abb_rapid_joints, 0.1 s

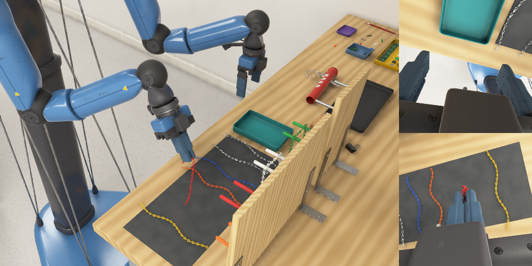R joints -31 4 113 -19 -91 36, 509 -48 1058, 52 -7 -85, -17 -98 -2, 5. L joints 22 12 101 0 -113 -22, 468 372 1018, 0 0 -100, 0 -100 0, 94. Torso joints 832. Camera 918 -671 1797, -39 64 -66, 84 54 3
T_ROB_R: MoveAbsJ [-30.5,4.1,112.9,-19.2,-91.0,35.9], vmax, fine, tool0;
T_ROB_R: g_MoveTo 4.7;
T_ROB_L: MoveAbsJ [21.9,12.2,101.3,0.0,-113.5,-21.9], vmax, fine, tool0;
T_ROB_L: g_MoveTo 94.0;
Set_torso [831.5];

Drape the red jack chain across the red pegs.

T_ROB_R: MoveAbsJ [-28.6,6.4,115.8,-20.4,-90.2,30.2], vmax, fine, tool0;
T_ROB_R: g_MoveTo 0.0;
